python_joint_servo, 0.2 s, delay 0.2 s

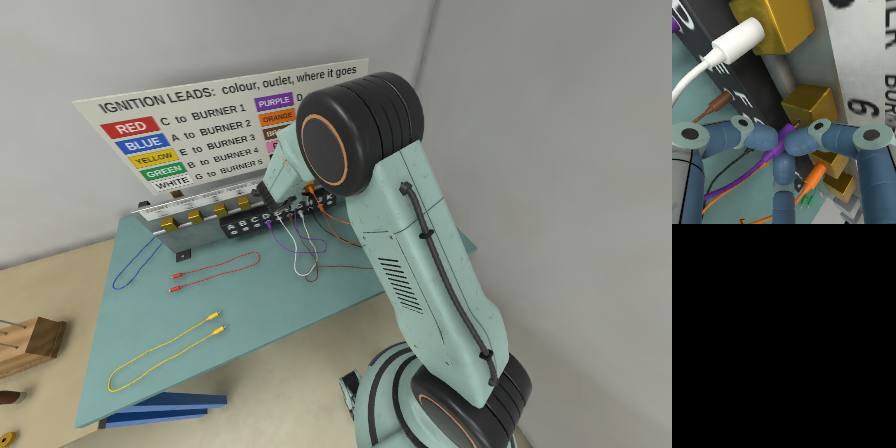R joints -19 32 104 90 -25 -24, 622 111 986, 65 -20 -73, 35 -77 53, 9, tips 0 -14 132, 8 5 129, -12 7 132. Torso joints 301. Base. Camera 40 181 1547, 57 -24 -78, -38 -92 0
arm.servo_j([-0.331, 0.566, 1.820, 1.571, -0.438, -0.416])
arm.gripper.move(0.009)
arm.move_thumb(0.000, -0.014, 0.132)
arm.move_index(0.008, 0.005, 0.129)
arm.move_middle(-0.012, 0.007, 0.132)
torso.move(0.301)
base.move(0.000, 0.000, 0.000)

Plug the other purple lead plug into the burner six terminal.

arm.servo_j([-0.327, 0.578, 1.824, 1.437, -0.446, -0.289])
arm.gripper.move(0.000)
arm.move_thumb(0.000, -0.007, 0.128)
arm.move_index(0.005, 0.003, 0.128)
arm.move_middle(-0.003, -0.001, 0.124)
